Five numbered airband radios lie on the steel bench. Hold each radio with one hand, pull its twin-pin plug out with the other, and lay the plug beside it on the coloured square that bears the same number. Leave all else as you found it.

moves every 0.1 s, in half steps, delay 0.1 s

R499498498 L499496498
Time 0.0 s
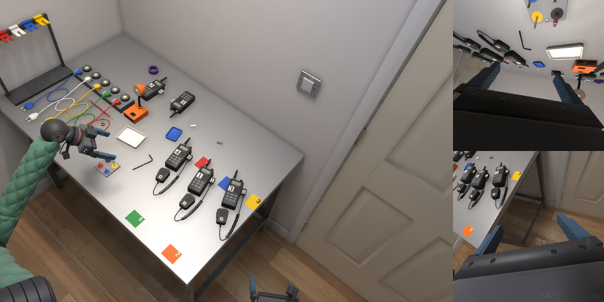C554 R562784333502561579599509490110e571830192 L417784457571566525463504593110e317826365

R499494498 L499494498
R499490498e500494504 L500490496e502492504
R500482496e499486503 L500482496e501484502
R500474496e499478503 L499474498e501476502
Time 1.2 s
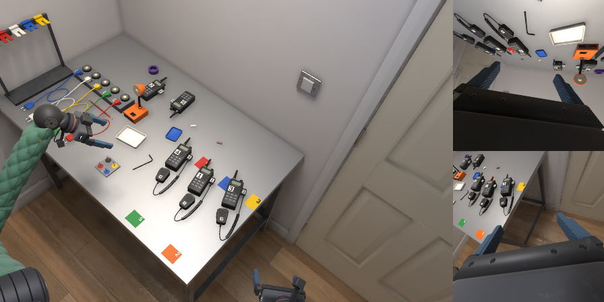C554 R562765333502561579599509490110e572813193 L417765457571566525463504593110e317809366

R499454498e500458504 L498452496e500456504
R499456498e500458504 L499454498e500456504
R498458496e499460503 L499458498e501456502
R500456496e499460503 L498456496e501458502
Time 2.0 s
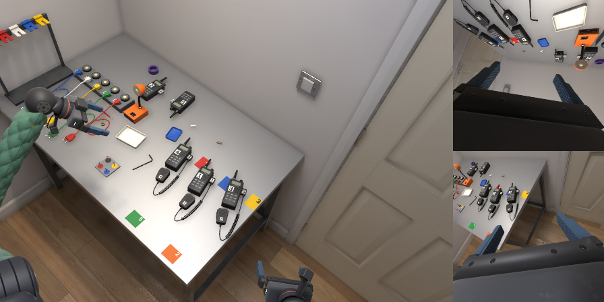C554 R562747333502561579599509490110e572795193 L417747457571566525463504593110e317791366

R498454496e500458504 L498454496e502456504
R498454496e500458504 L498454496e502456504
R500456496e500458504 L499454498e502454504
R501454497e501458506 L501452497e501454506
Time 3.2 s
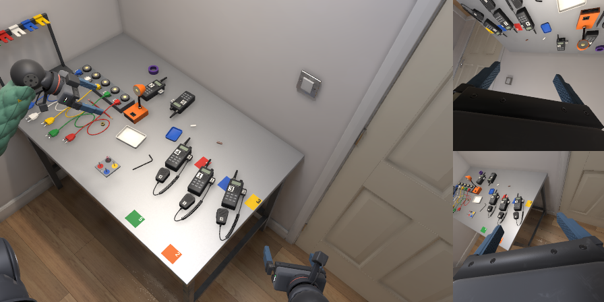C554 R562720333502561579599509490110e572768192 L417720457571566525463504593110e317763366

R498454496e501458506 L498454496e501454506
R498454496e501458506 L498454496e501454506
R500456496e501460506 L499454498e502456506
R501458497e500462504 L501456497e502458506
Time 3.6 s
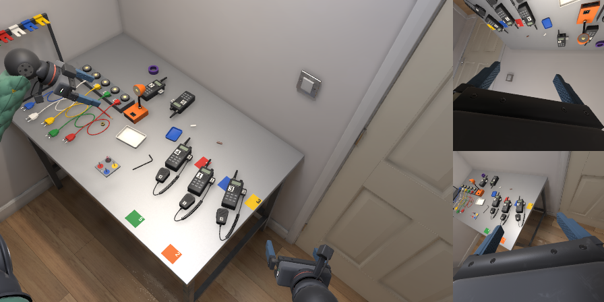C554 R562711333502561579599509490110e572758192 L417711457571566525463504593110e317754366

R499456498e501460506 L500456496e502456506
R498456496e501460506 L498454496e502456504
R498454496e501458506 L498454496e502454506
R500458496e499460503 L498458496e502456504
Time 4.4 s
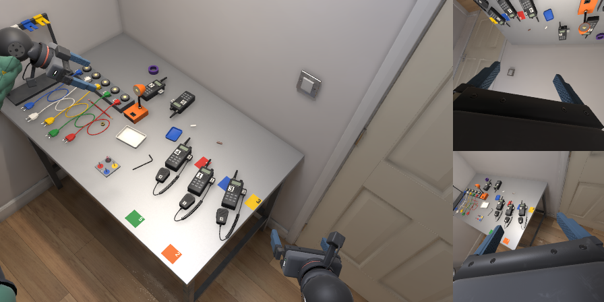C554 R562695333502561579599509490110e571741192 L417695457571566525463504593110e317737365

L501490497
hold
R500496496
hold
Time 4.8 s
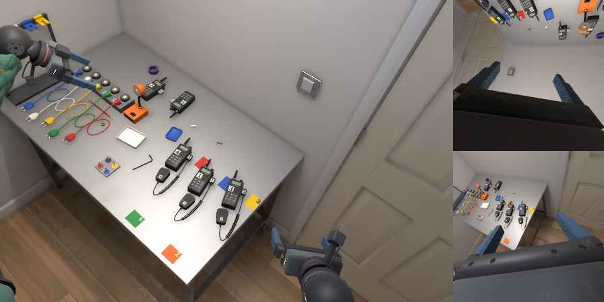C554 R562695333502561579599509490110e571740192 L417694457571566525463504593110e317736365

hold
hold
L498496496 B503506501
B509514504
B514523506
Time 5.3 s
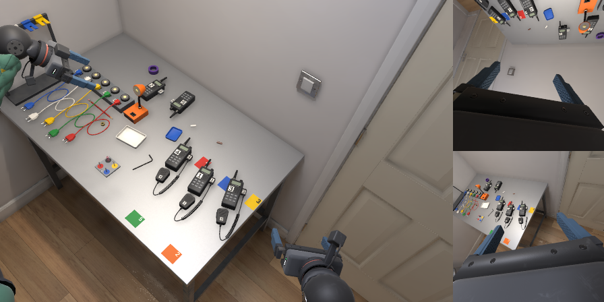C554 R562694333502561579599509490110e571740193 L417694457571566526463504593110e317736366

B519531508
B523537509
B526543511
B527545512
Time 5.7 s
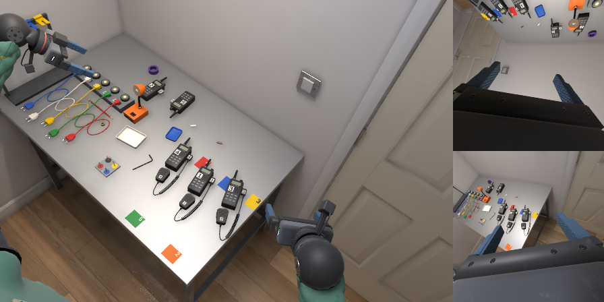C554 R559695352500561579599509493110e571740212 L411694473570566527461504592110e314736379

B527545512
B526545511
B525542510
B522536509
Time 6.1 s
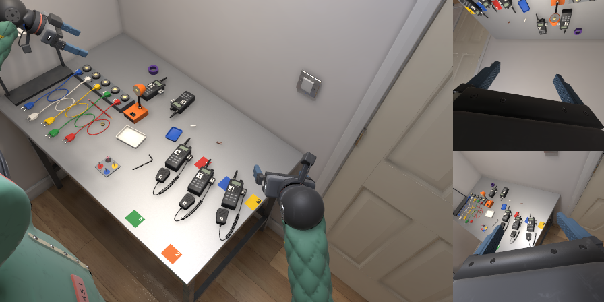C554 R553694380498561579600509496110e571740239 L401694496569566529458504591110e307736397

B517529508
B512520506
B507511503
hold
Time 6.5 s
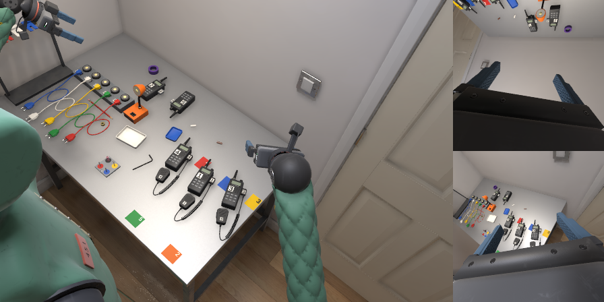C554 R549695399496562579600509498110e570740257 L394695511569566531456504590110e302736409

hold
hold
hold
hold
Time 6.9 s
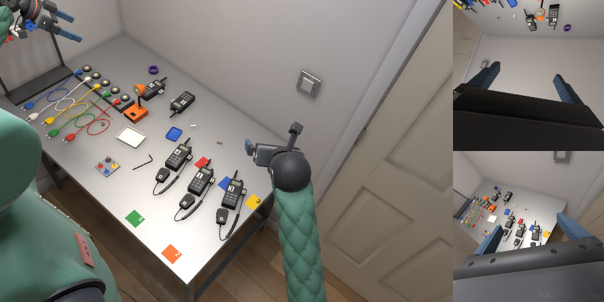C554 R549694398496561579600509499110e570740259 L394693510569566531456504590110e302736411

hold
hold
hold
hold
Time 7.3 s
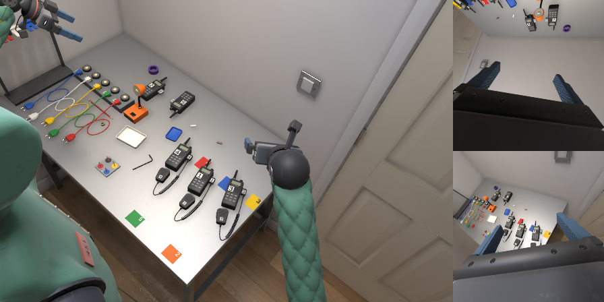C554 R549695400496561579600509499110e570740260 L394695512569566531456504589110e302736411

R500502496501500502497 L513506486504504505500
R500510500499500503491 L530520478507510510496
R502520504496500506500 L549534468509518516500
R504528505497500508491 L562544458511522519495
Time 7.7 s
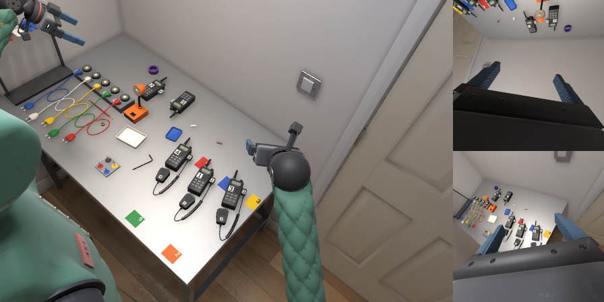C554 R549696399495561579600510499101e569740259 L397697509567568530459500591109e302735410

R504536505496498511500 L569548453511524521500
R506540504495498513489 L570548450511526521497
R507544506495500513500 L569546448511528521500
R505548507493500514490 L569548448511530519497
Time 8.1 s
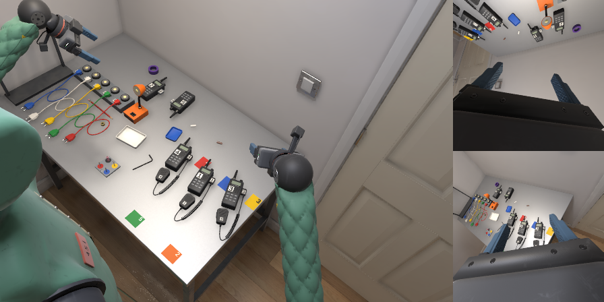C554 R550704401489564576598518499081e567743258 L412708500561575525477487596101e299731412

R505548507493500514500 L568548451511530519500
R506548508493500514490 L570550450509530520497
R508548508493500514500 L570548450508530518500
R506548508494498516489 L570548450508530518500
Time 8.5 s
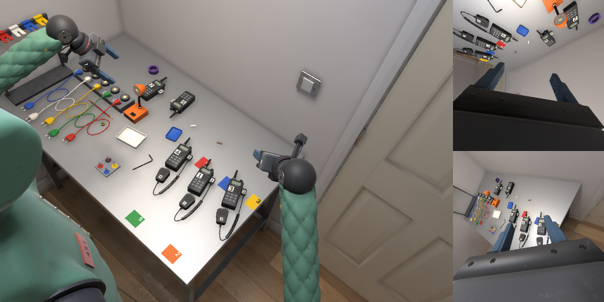C554 R551715404483566573596528498061e563746257 L427719489553583518502478597095e299724420

R505548507495498513500 L570546450507530517500
R505548507495500513490 L570546450507532517495
R505548507493500514500e481518512 L570548450505534515500
R507546506493500514489 L566546452504532514497
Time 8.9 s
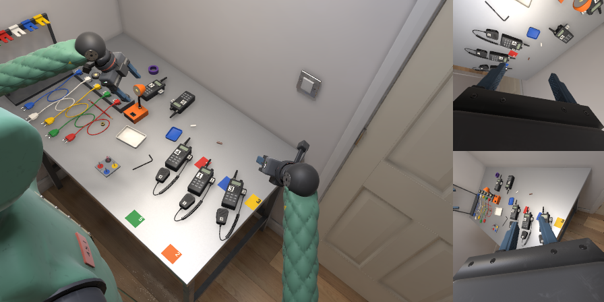C554 R553726406475567570592538497040e560749257 L443731479545589511527474593090e302713434

R507540506494500511500 L558538458503528512500
R504532505495500509500 L550530463502524510500e552462565
R503532503495500509500 L548530464502524510500e561516541
R503534503494500511500 L553534462502526510500e581578517
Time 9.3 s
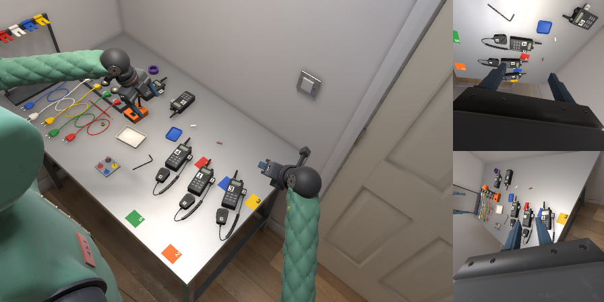C554 R554736408468568566589546495029e557752258 L456741470537593505549476584087e311702449

R504540505495500513500 L562540456502528510500e594592512
R506544508494500511500 L567542454500530511500e598578514
R506548508492498512500 L571546452500534511500e602572515
R508548508493498514500 L571546452500536511500e602568510
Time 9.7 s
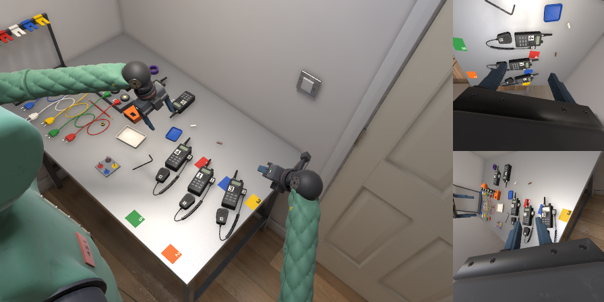C554 R555745410462568563584554493029e555754259 L469750461530595499568480571087e328718452

R507546506493500514500 L570546450498536512500e605564505
R505546507493500514500 L569546448498534510500e605558500
R505546507492500512500 L569548448497534508500e602554499
R505546507490500513500 L570548450497536508500e603550497
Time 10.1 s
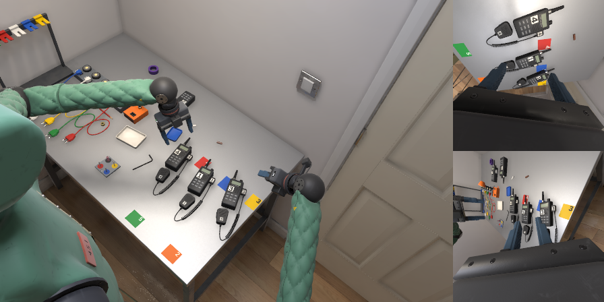C554 R557756412454567559578562490029e553756262 L484761451520597491585487550087e349730454

R508546508491500515500 L571546452495536509500
R508546509493500514500 L570546450494534507500
R506548508492500512500 L572548449494534507500
R505542507491500510500 L568546451493534505500e600532485
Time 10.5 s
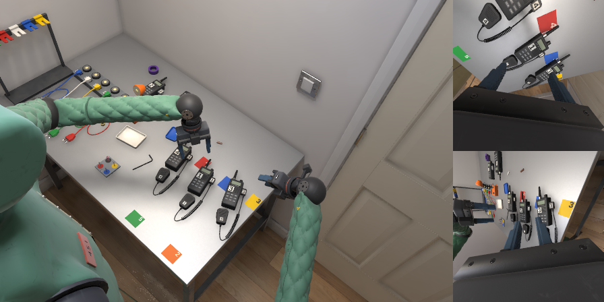C554 R558767415447565554571569486029e551757266 L500773441511598483596494526087e370739453

R504538505493498509500 L570546450492536506500e601532482
R503532503495498509500 L568546451491536504500e601526481
R502530504495500509500 L572546449491536504500e602522478
R503524503494500507500 L566544452490532502500
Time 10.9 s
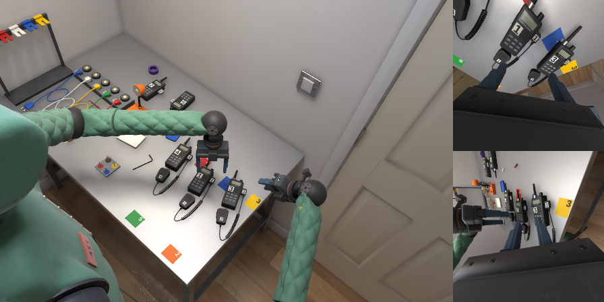C554 R560776416441564550565574483029e550758270 L516784431501597475600499499087e390746449

R503520501496500506500 L564542453490532502500
R501512502 L557536460492528501500
R500508500499500503500 L544526470494520501500
R500504500 L528516479496514500500
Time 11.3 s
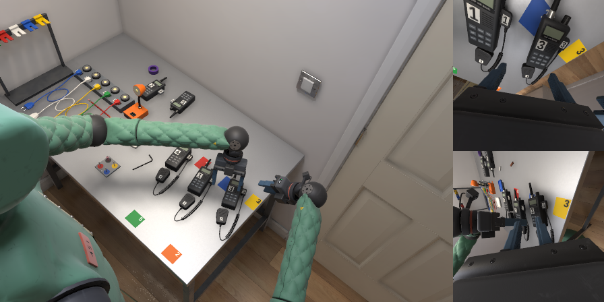C554 R560781418439562549562576481029e549758272 L529793421492595469597500475087e408748445

R499502498498500501500 L514508487497508499500
L506502493
hold
L499496498500500500500
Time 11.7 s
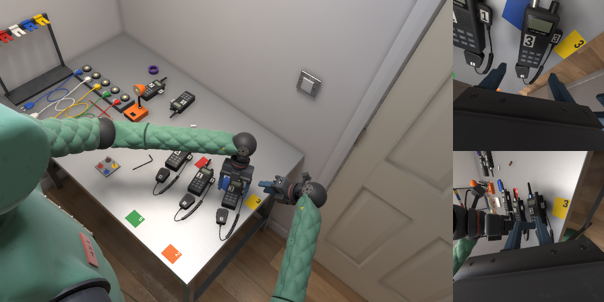C554 R560782418438562548561577480029e549758273 L534796418490594467595500469087e413749443

hold
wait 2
R497496499 L497496499
R497494499
L497496499
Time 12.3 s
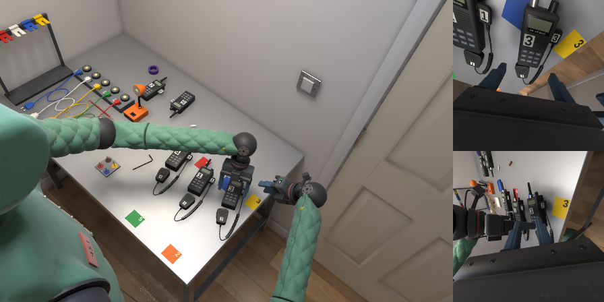C554 R560782418438562548561577480029e549758273 L534796418489594467595500469087e413749443

hold
hold
L498516494500500500492e510510487
L496536491500498500489e509516481
L495552489e509516481
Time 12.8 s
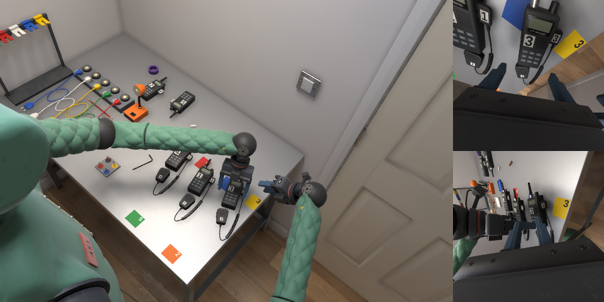C554 R560782418438562548561577480029e549758273 L534798418489594467595500469087e413749443

L495556489e509514481
L496546491e511512484
L497530493e512508488
L498514496
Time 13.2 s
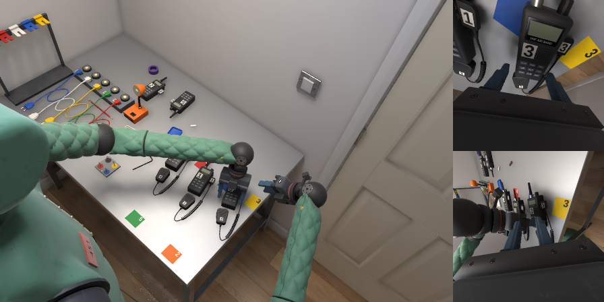C554 R560782418438562548561577480029e549758273 L533809416490594467595500469076e412752439

hold
hold
L497498499500500500471
hold
hold
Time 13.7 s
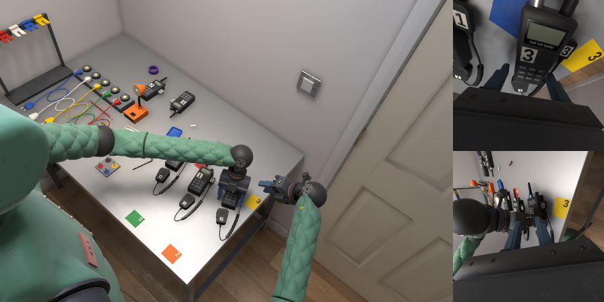C554 R560782418438562548561577480029e549758273 L533811416490594467595500469076e412753439

hold
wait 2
L499496498
R494502501 L497492499498500496500
R487508506 L497488499498500490500
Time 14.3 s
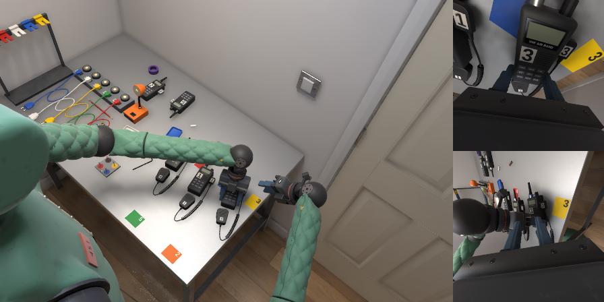C554 R560782418438562548561577480029e549758273 L533811416490594467595499469058e412753439

R479516511 L497486499493500479500
R473520518e480510530 L499484498489500470500
R469524520 L497484499489500465500
R468526522 L498482501489500464500
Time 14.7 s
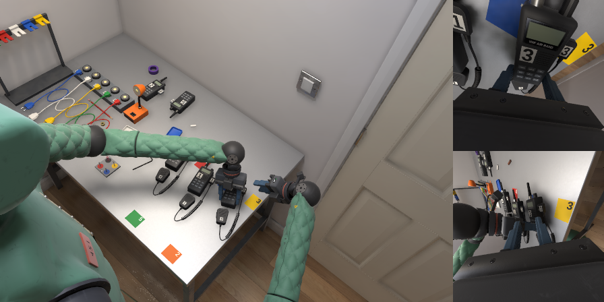C554 R556787421438562548561577480029e546760275 L533809416506592461593481470058e404754439

R475524517500500500500 L500480500489498464500
R478520514 L500480500489498464500e450518480
R484514509 L501480497489500464500
R488508507 L499482498490500463500
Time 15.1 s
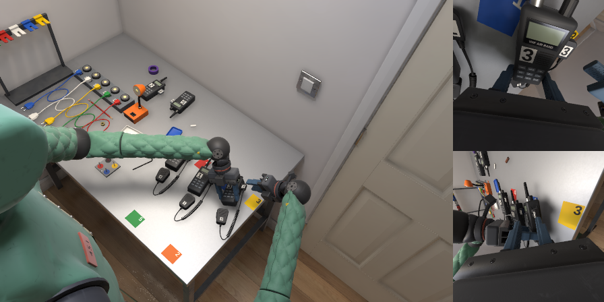C554 R550792425438562547561577480029e543762279 L533806416530583453585454473058e391757437

R493504503 L499484498493498468500
L498486496494498476500
R499500498 L499490498496500486500
hold
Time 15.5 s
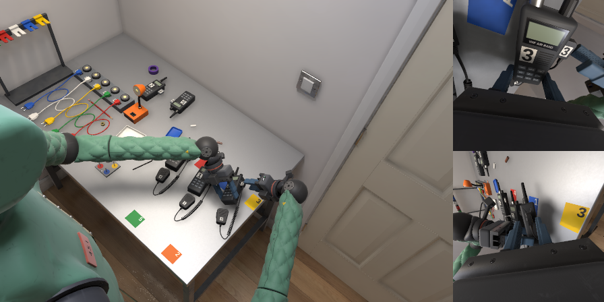C554 R549793426438562548561577480029e542762280 L532803416546573449574437476058e381760433

hold
hold
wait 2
R500496496 L498496496
R500496496
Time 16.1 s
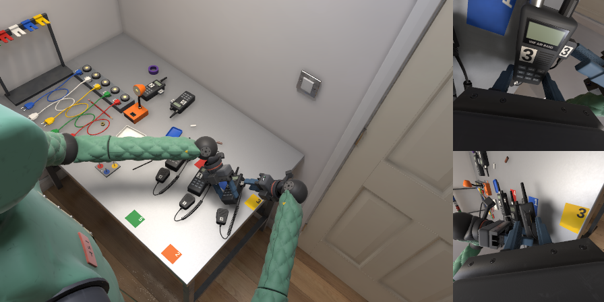C554 R549794427438562548561577480029e542762280 L532803416547572449573436477058e381760433

L500496496
hold
hold
hold
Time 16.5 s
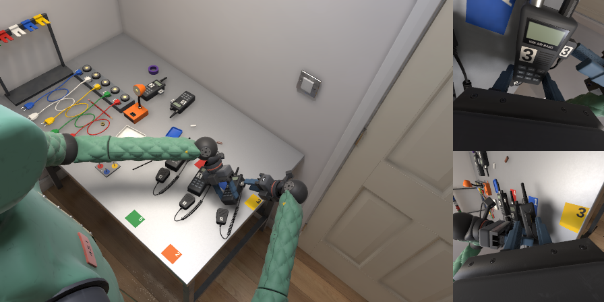C554 R549793426438562548561577480029e542762280 L533803416547572449573436477058e381760432

R489506505
R480516513
R478518514
R482512510
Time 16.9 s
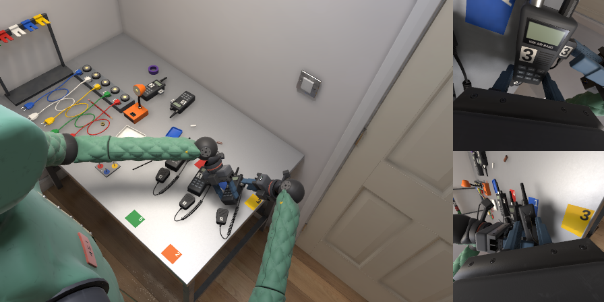C554 R546796428438562547561577480029e540763281 L533803416547572449573436477058e381760432

R489506505
hold
hold
R500496496500498500471
hold
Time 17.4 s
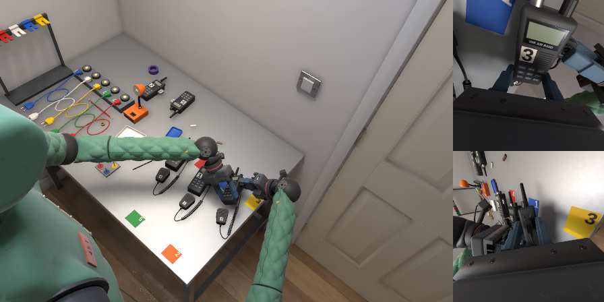C554 R545798430438562548561577480029e539763283 L533803416547572449573436477058e381760432

hold
hold
R499496498
hold
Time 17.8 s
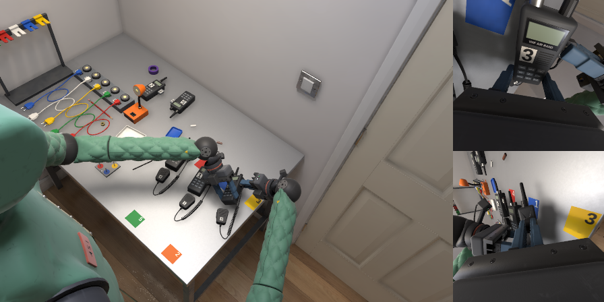C554 R545798430437562547561577480009e539763283 L533803416547572449573436477058e381760432

R501496497
R505492496502502499500
R508490494504504498500
R513486494503504497500
R517482493502504495500
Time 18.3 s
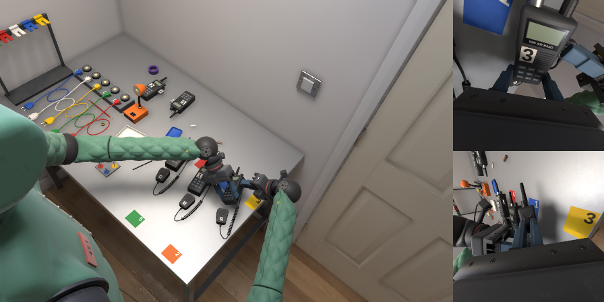C554 R545797429438562548561577480009e539763282 L533803416547572448572435476058e381760433

R520478491503506497500
R523478492503504497500
R518482492
R510488493
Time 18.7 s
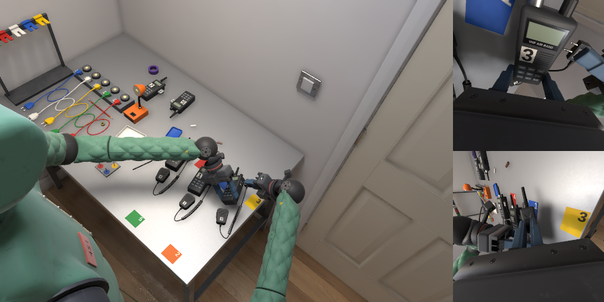C554 R549794428441563551563575480009e541763280 L533803416547572449573436477058e381760432

R507492495
hold
R499496498
hold
R500498496
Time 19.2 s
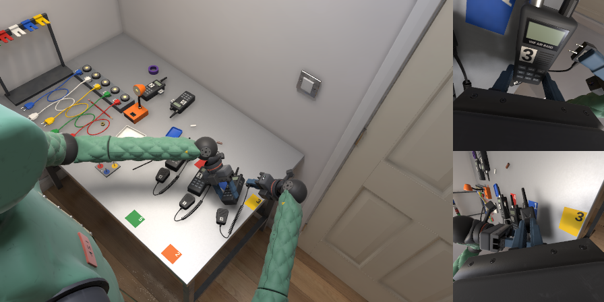C554 R550793428441563551563575480009e542762280 L533803416547572449573436477058e381760432

R509504485497500493500
R520514476493500483500e512492497
R530526468489498474500
R533538462487498469500
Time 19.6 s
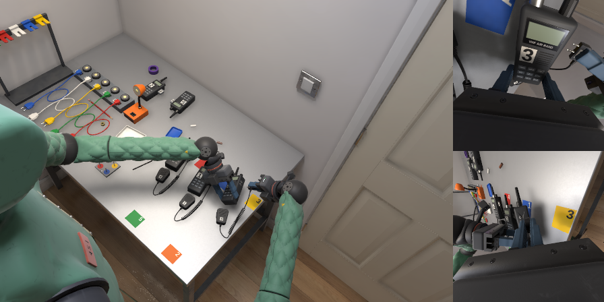C554 R553796425446569548569569478009e543762278 L533803416547572449573436477058e381760432

R531546465486498467500 L501498497502500506500
R518548477488496472500 L503500497505500511500
R512544486491498480500 L506502498507500517500
R504534494495500489500 L506504498507500521500
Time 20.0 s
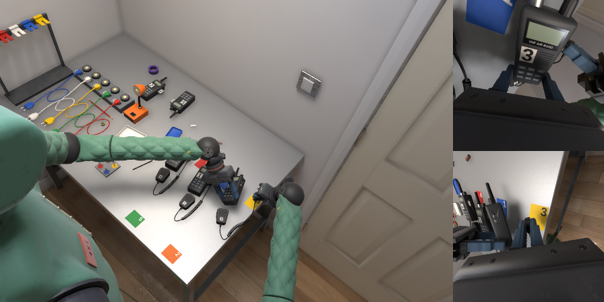C554 R559806419462584540583550474009e548759274 L533804416542576450577441476058e383759433

R501522497 L507502495508500523500
R499514498500500500510 L507502495508500523500
R498506496500500500508 L507502495508502525500
L505502496508502525500
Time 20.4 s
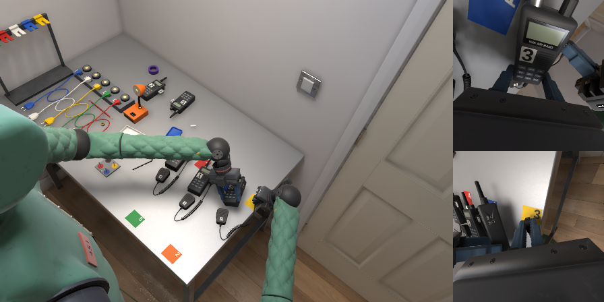C554 R559811419465585539584547473019e547759274 L535806415528584454586456473058e391757436

L507502495510500522500e557494501
R499494498 L507502495508500523500e558496499
R499482498 L506502498508500525500
R499468498 L505502496510500524500
